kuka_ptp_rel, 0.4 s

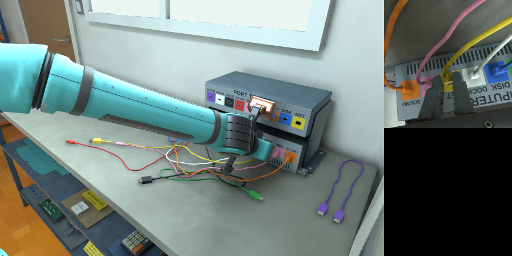R joints 27 -3 118 58 25 -72, 715 -240 60, 81 0 -59, 0 100 0, 14. Base. Camera 99 -491 465, 68 57 -46, 65 -76 1

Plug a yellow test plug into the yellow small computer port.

PTP_REL {A1 -0.16, A2 0.24, A3 -0.30, A4 -0.22, A5 -0.09, A6 0.31}
GRIP(0.1)
